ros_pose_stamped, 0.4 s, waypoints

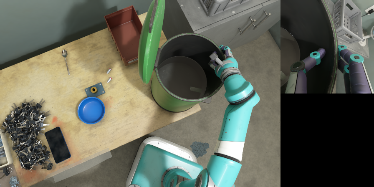R 572 86 324, 75 34 -57, 66 -44 61, 1, tips 0 -10 122, 10 10 123, -10 0 121. Camera 197 234 1041, 18 8 -98, 37 -93 0
pose: {position: {x: 0.5721, y: 0.0860, z: 0.3237}, orientation: {x: 0.716, y: 0.522, z: 0.453, w: 0.096}}
gripper: {position: 0.0007}
thumb: {thumb_x: 0.0000, thumb_y: -0.0102, thumb_z: 0.1218}
index: {index_x: 0.0097, index_y: 0.0097, index_z: 0.1232}
middle: {middle_x: -0.0097, middle_y: 0.0000, middle_z: 0.1208}

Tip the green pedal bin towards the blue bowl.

pose: {position: {x: 0.5827, y: 0.0650, z: 0.3277}, orientation: {x: 0.726, y: 0.501, z: 0.456, w: 0.120}}
gripper: {position: 0.0000}
thumb: {thumb_x: 0.0000, thumb_y: 0.0159, thumb_z: 0.1059}
index: {index_x: 0.0097, index_y: -0.0084, index_z: 0.1131}
middle: {middle_x: -0.0097, middle_y: -0.0120, middle_z: 0.1137}
